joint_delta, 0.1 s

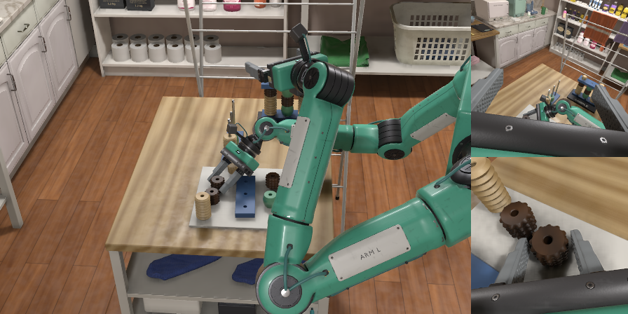R joints 35 13 -27 71 -118 55 -45, 755 -64 28, 45 69 -57, 84 -55 0, 51. L joints 63 36 -23 134 -121 77 32, 523 105 536, 71 -67 -20, -68 -73 2, 110. Torso joints 723. Base. Camera 136 1229 1135, 32 -75 -58, -93 -38 -3

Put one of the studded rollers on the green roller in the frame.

R500500500500500500500477 B500500500
